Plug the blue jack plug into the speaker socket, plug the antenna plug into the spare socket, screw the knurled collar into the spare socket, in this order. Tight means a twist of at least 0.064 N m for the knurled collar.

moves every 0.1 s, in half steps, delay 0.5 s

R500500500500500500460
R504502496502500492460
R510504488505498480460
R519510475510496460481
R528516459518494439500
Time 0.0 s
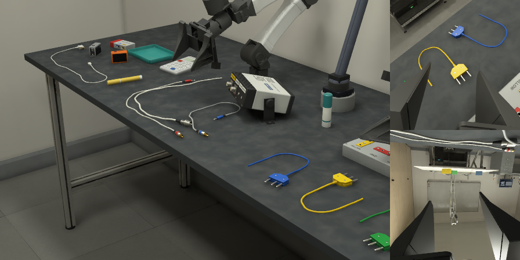C524 R484653716433538436573518434075 L589656590416554494517536592075

R538522451527494423500
R546528444535496415500
R552530444543498412500
R556534446549500414500
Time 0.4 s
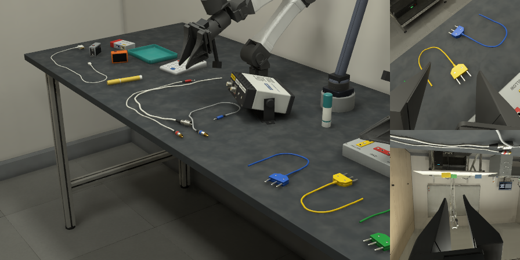C524 R486654715436544437575514435025 L589656590416554494517536592075

R556536444557502420500
R558540442563504424500
R562546438569504431500
R562552436572506439500
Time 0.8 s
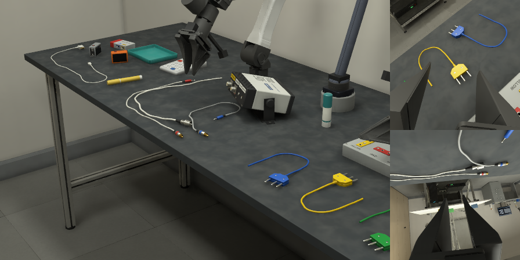C524 R492658707465576445577490438025 L589656590416554494517536592075

R556556444558504454500
R544556458539502472500
R529544475
R515524485506500496500
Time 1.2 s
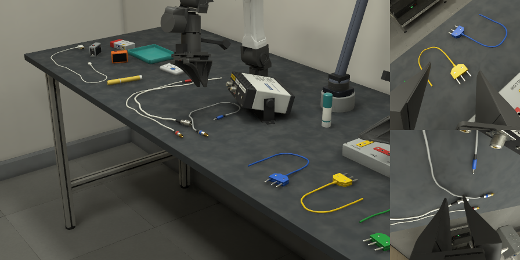C524 R501663697507596475568477431025 L589656590416554494517536592075

hold
hold
R502504494
R502516496502504494500
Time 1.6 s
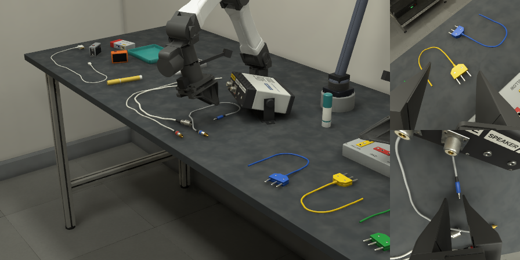C524 R510673689531595505562484423025 L589656590416554494517536592075

R506526502504506490500
R510534504504506490500
R512532504
R510530502
R506526500
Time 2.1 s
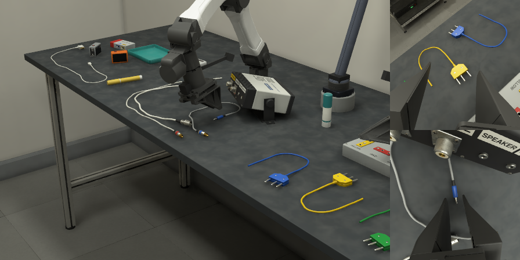C524 R511674688532595506561484423025 L589656590416554494517536592075

R502524500
R500518500502500498500
hold
hold
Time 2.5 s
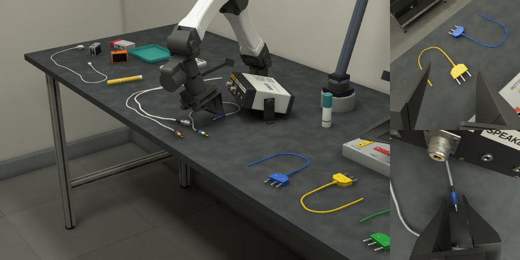C524 R513679688536593507559483421025 L589656590416554494517536592075

R500522498502500498475
R498526496
R498526496
R500522494500498498500
R500512488498490500500
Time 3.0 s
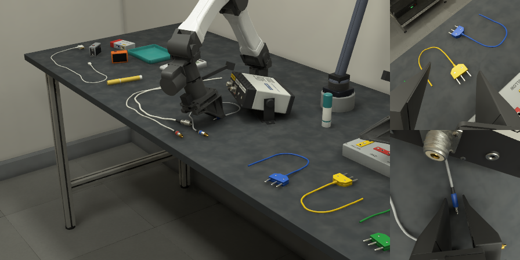C524 R513681688536593507559483421025 L589656590416554494517536592075

R495504484496480502500
R491500478492460506500
R487496476488440510500
R487494476486428513500
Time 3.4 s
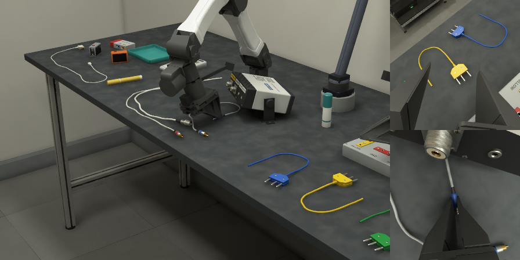C524 R513682688536593508559484421008 L589656590416554494517536592075

R489494478488422510500
R491496480492420510500
R491498480496420508500
R491498482498420508500
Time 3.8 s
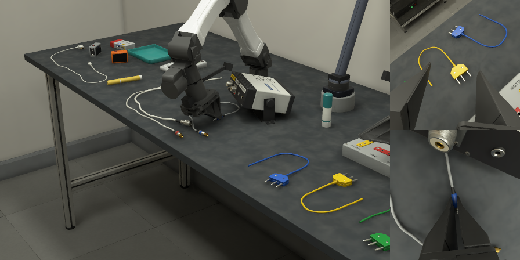C524 R512681687534593512570483430008 L589656590416554494517536592075

R491500482498420508500
R489502482500420506500
R489502480502420506500
R487504480502420506500
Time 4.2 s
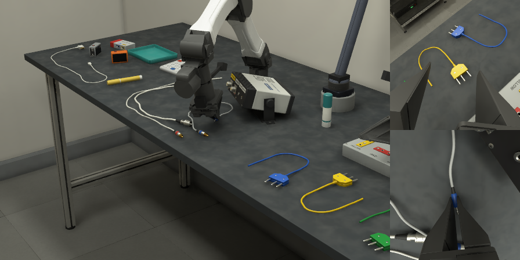C524 R510680683521596518594485469008 L589656590416554494517536592075

R489506480504420506500
R489508480506420506500
R489506482508424506500
R489506482506436506500
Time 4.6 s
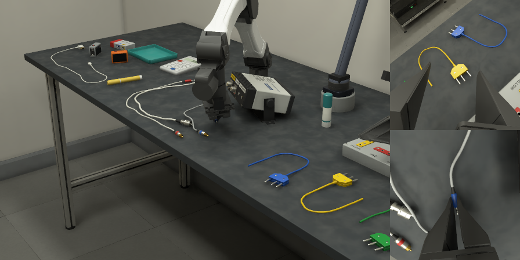C524 R509680681507597524598489515008 L589656590416554494517536592075

R491508484504452504500
R495508486502470502500
hold
R498508490
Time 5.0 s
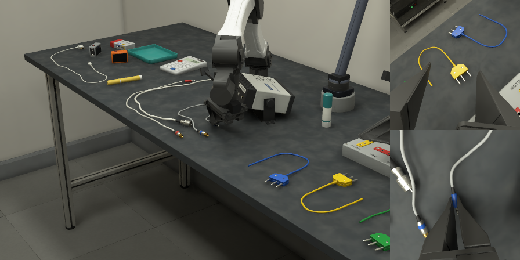C524 R507682677492596527581491558008 L589656590416554494517536592075

hold
R500506492496498502523
R500502496498500502500
R498496498500502500500
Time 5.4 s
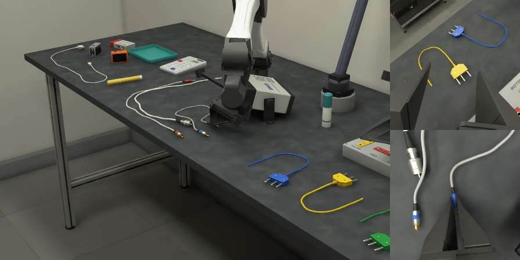C524 R506682676483595528563488577008 L589656590416554494517536592075

R496480494498504502500
R498462490494508502500
R500458492488532506500
R500460494482558509500
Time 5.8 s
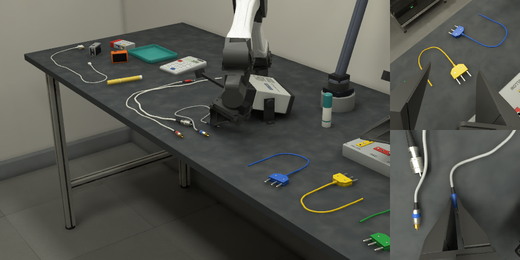C524 R506682676483595528563488577018 L589656590416554494517536592075

R498466494476578511500
R496474496476588513500
R496484498476592511500
R498490500478594509500
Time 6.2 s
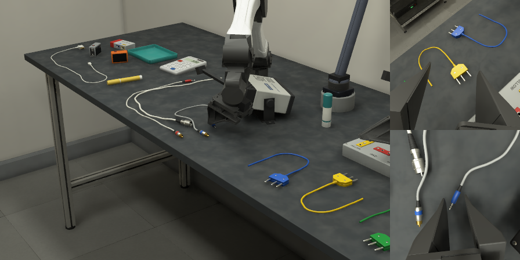C524 R506679676484594529566488575031 L589656590416554494517536592075

R498492500480594507500
R498492498480594507500
R498490494480594507500
R498486494478596505500
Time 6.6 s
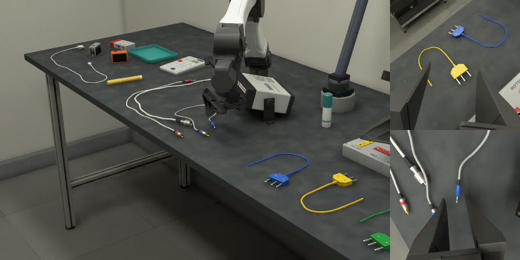C524 R506673676489597522592502539031 L589656590416554494517536592075

R498488496480596503500
R498490498482596501500
R498494498484594499500
R500494500484594499500
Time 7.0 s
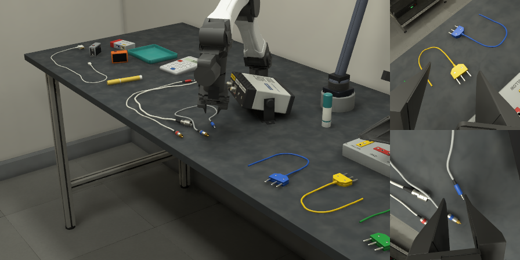C524 R506673676495599516599507485031 L589656590416554494517536592075

R500494500484596497500
R500494500486596495500
R498494498486596493500
R498496498486596491500
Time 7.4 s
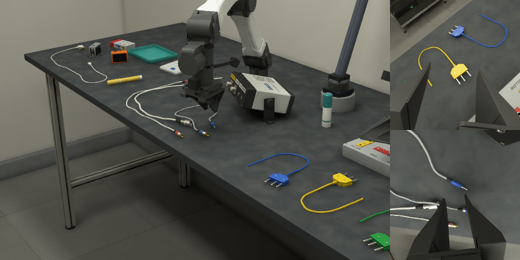C524 R505671675500600506575504433031 L589656590416554494517536592075

R498496498486594489500
R498498498485596487500
R496500498487594484500
R496502498487594482500
